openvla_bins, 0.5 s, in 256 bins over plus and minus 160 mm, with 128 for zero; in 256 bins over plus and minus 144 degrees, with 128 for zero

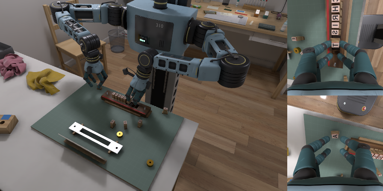R -238 -62 953, -4 75 67, 97 20 -17, 24, tips 19 -20 131, 19 20 131, -19 20 131, -19 -20 131. L -45 17 872, -30 75 59, 44 -44 78, 16, tips 19 16 131, 19 -16 131, -19 -13 131, -19 13 130. Base. Camera 659, 4 -75 -66

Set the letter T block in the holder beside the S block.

128 128 128 128 128 128 54 128 128 128 128 128 128 128 128 128 128 128 128 126 132 132 128 128 128 26 128 128 128 128 128 128 128 128 128 128 128 128 128 128 128
